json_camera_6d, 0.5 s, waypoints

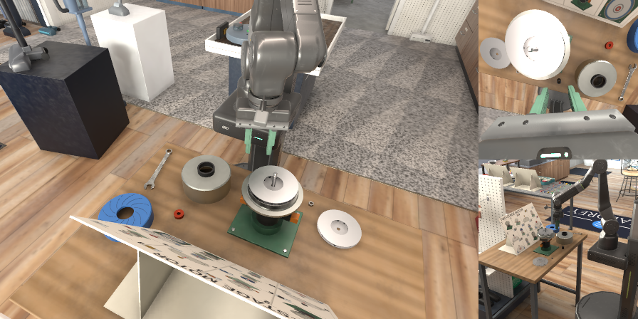R 46 -27 649, -4 72 69, -100 -7 2, 38. Base. Camera 614, 4 -72 -69
{"arm": {"position": [0.046, -0.027, 0.649], "rotation": [-0.061, 0.689, -0.722, -0.997, -0.072, 0.015], "gripper": 0.038}, "base": [0.000, 0.000, 0.000]}

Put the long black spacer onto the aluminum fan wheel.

{"arm": {"position": [0.043, 0.032, 0.769], "rotation": [0.353, 0.659, -0.664, -0.935, 0.216, -0.283], "gripper": 0.038}, "base": [0.000, 0.000, 0.000]}
